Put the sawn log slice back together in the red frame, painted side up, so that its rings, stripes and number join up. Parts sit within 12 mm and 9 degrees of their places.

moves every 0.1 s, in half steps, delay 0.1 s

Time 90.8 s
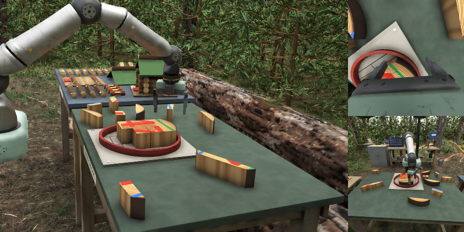C516 R500601613503600509597499475107e426503569

R502500592510566497500
R500500591508566494500
R499500593509564493500
R500498591509566493500
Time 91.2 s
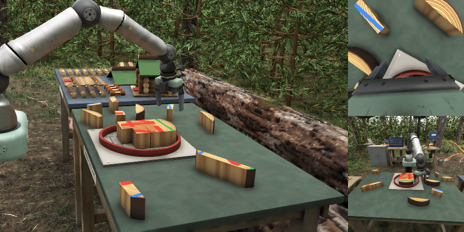C516 R500600633512598512573500432107e422507582

R501502589507566492500
R502500592506566489500
R500502591506566489500
R501504587503564491500
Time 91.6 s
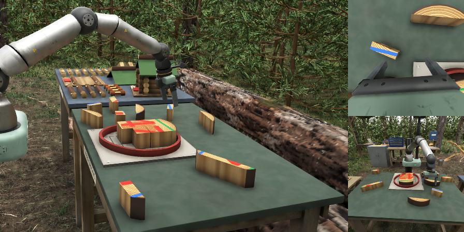C516 R500601653524597508531500405107e416516598

R501508581501558490500
R501510564501544492500
R499506540502530494500
R500502517501516498500
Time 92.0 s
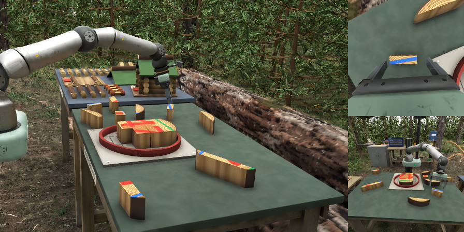C516 R500602667531595499497500400107e414533609

hold
hold
hold
hold
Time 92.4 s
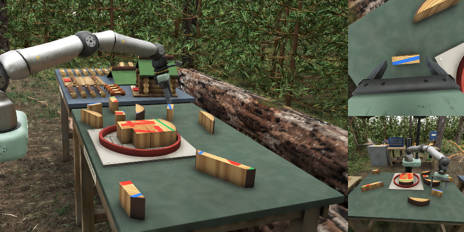C516 R500602667531595498495500400107e415535609

hold
R502520501
R502540501
R502546501
R500536500503498499500
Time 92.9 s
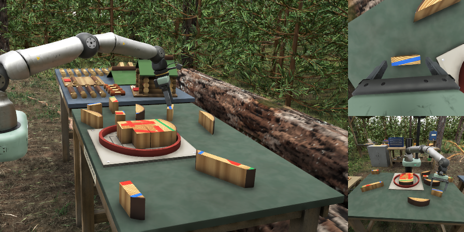C516 R500608668531595498495500400107e415539609

R500526500
R499514502500500500500
R499508502
hold
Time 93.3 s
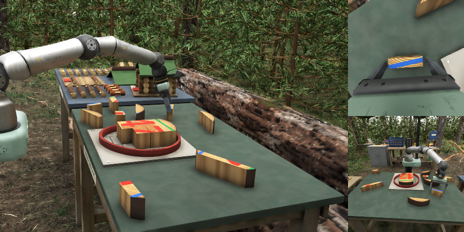C516 R500613668531595499496500400107e415539610

hold
R500500500500500500476
hold
hold
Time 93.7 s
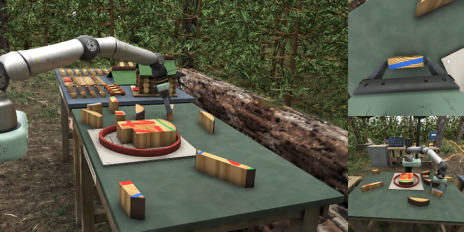C516 R500613668531595499495500400090e415539610

hold
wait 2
R497474497500500500490
R493448491
R486428478500498500500
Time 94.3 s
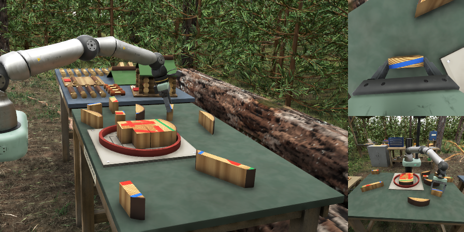C516 R500609667531595499496500400090e414534609

R480424461500494500500
R469424443500492500500e452382475
R459434430500492500500
R455460427500492500500
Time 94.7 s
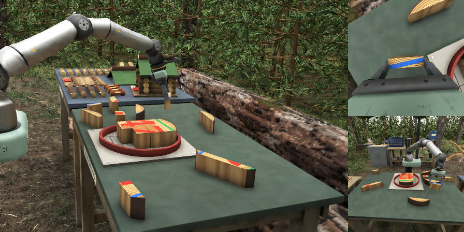C516 R494593657531595501500501400090e404510604

R456484425497490501500
R454496425497490501500
R455500427499490502500
R456500425499490502500
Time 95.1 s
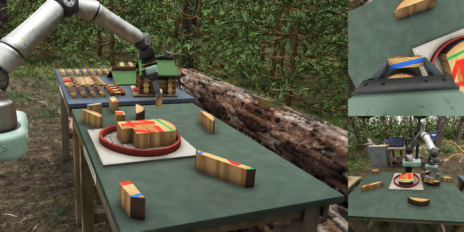C516 R484590641531595503508501400090e396494594

R456500425500492500500
R456498425500492500500
R456500425497490501500
R457500428499490502500
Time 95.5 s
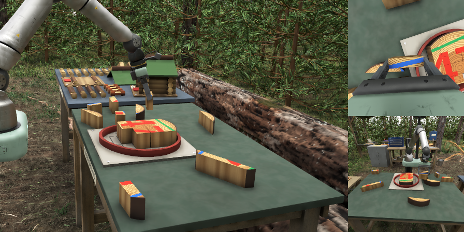C516 R475590625531595505515501401090e390483583

R455500427500492500500
R456500425500492500500
R455500427500490500500
R457500428500490500500
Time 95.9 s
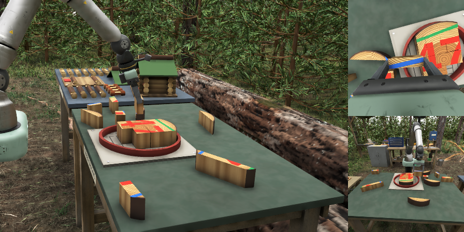C516 R465590609531595508522501402090e385475571

R458500426499490502500
R458500426499490502500
R455502427500492500500
R457506430498492499500
